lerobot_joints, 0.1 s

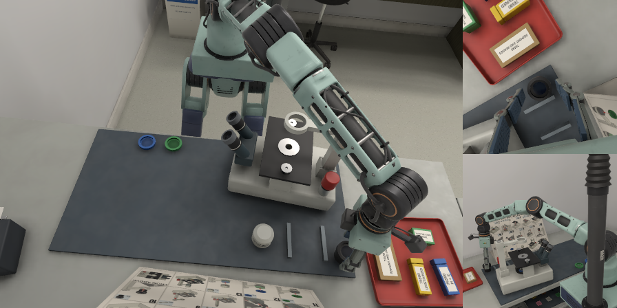R joints -15 67 37 49 -32 67 -34, 626 356 67, 2 10 -99, 97 -24 0, 70. Torso joints 357. Base. Camera 862 56 767, -56 -1 -83, -9 99 5
{"j1.pos": -15.0, "j2.pos": 67.4, "j3.pos": 36.6, "j4.pos": 48.6, "j5.pos": -31.7, "j6.pos": 67.4, "j7.pos": -34.1, "grip.pos": 51, "t1.pos": 356.9, "forward.pos": 0.0, "left.pos": 0.0, "turn_left.pos": 0.0}

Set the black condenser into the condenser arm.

{"j1.pos": -15.0, "j2.pos": 67.3, "j3.pos": 36.6, "j4.pos": 48.6, "j5.pos": -31.7, "j6.pos": 67.5, "j7.pos": -34.1, "grip.pos": 33, "t1.pos": 356.9, "forward.pos": 0.0, "left.pos": 0.0, "turn_left.pos": 0.0}
